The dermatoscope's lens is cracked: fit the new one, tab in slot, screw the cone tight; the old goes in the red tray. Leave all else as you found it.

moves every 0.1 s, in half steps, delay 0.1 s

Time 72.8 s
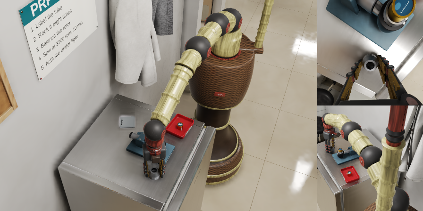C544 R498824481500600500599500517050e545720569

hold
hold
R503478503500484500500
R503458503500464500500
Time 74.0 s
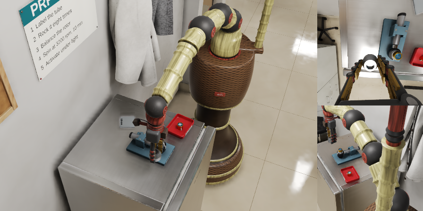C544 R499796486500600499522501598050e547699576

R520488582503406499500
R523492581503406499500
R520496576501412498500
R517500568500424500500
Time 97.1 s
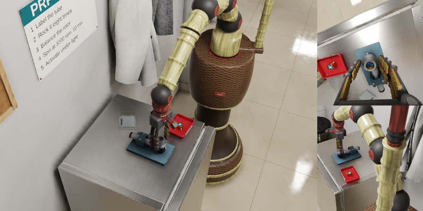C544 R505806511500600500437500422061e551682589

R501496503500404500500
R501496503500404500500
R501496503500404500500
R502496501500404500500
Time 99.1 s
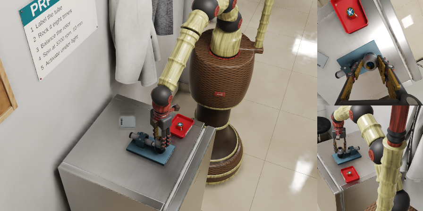C544 R505806511500600501561501421050e551682588

R504498502500578500500
R504498502500596500500
R504498502500598500500
R504498502500598500500
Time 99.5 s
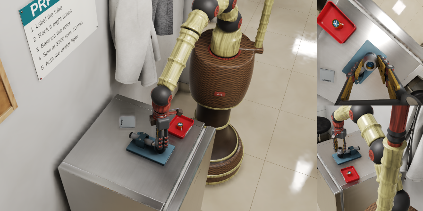C544 R505806511500600501519500402050e550682588

R504498502499600502500
R502498501499600502500
R502498501500598500500
R502498501500598500500
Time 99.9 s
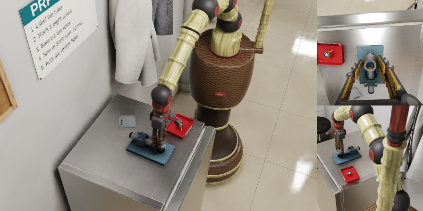C544 R505806511500600500449500414050e551682589

R502498501500592500500
R502498501500558500500
hold
hold
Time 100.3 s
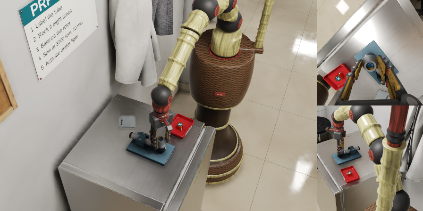C544 R505806510501600500409500458050e550682588

hold
R501496507500518500500
R501496507502530501500
R501496507502524501500
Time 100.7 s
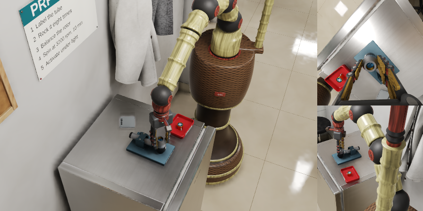C544 R505806510501600499407500463049e550682589

hold
hold
R502498505500504500518
hold
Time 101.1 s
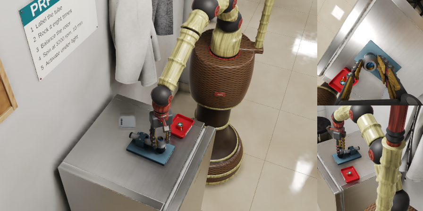C544 R505806510500600499404500471049e551682589

hold
hold
hold
hold
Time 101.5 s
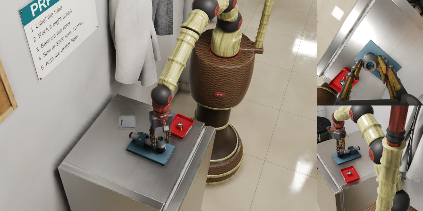C544 R505806511500600499404500472054e550682589

R502494501
hold
hold
hold
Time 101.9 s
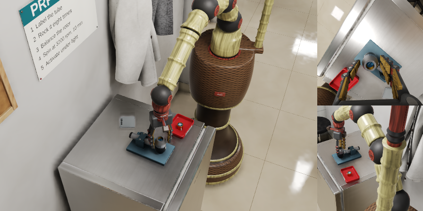C544 R505806511500600500404500473068e550682589

R504480502500500500504
R504462502500500500512
R501438503
R504424506500500500521
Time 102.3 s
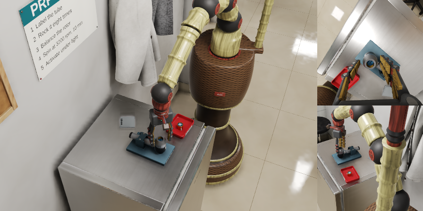C544 R505801510500600500404500473068e551680590

R510414517
R518414529502500501524
R524424540
R527438544500498500511
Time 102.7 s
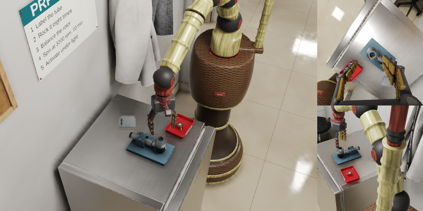C544 R507784515500600500404500473088e555670596

R524456536
R516470524
R508486512
hold
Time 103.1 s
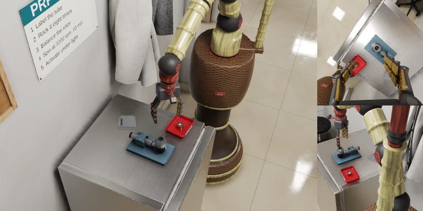C544 R511776521500600499404499472094e559662604

hold
hold
R503494503
hold
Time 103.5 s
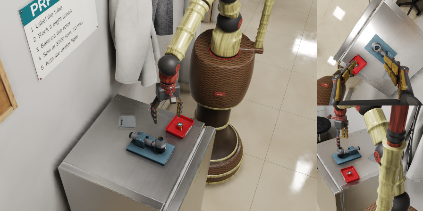C544 R511776521500600500404500472094e559662604

R503494503
R503496503
R503496503
hold
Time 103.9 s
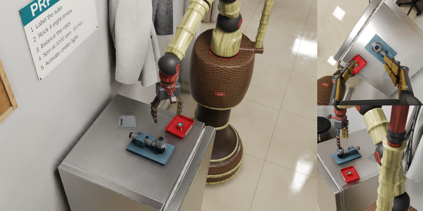C544 R511776522500600500404500472094e560661604

hold
hold
hold
hold
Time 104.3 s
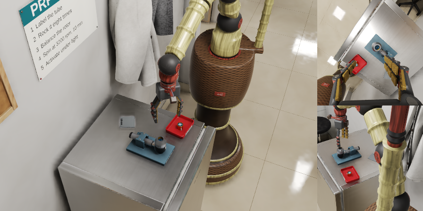C544 R511776522500600500404500472094e560661604

done
